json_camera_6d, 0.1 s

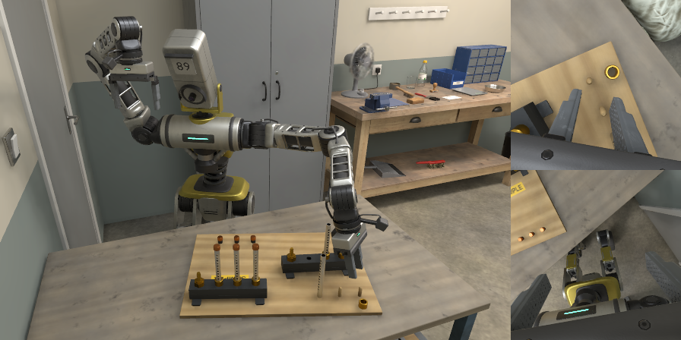R -345 -190 1087, 1 90 43, -99 -6 14, 110. L 266 263 987, 23 93 28, -58 36 -73, 34. Base. Camera 770, -1 -90 -43
{"right": {"position": [-0.345, -0.190, 1.087], "rotation": [-0.150, 0.428, -0.891, -0.989, -0.059, 0.138], "gripper": 0.110}, "left": {"position": [0.266, 0.263, 0.987], "rotation": [0.784, -0.004, -0.620, -0.577, 0.363, -0.732], "gripper": 0.034}, "base": [0.000, 0.000, 0.000]}

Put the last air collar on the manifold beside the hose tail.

{"right": {"position": [-0.345, -0.191, 1.087], "rotation": [-0.150, 0.429, -0.891, -0.989, -0.059, 0.138], "gripper": 0.110}, "left": {"position": [0.278, 0.306, 0.977], "rotation": [0.578, 0.033, -0.815, -0.791, 0.269, -0.550], "gripper": 0.034}, "base": [0.000, 0.000, 0.000]}
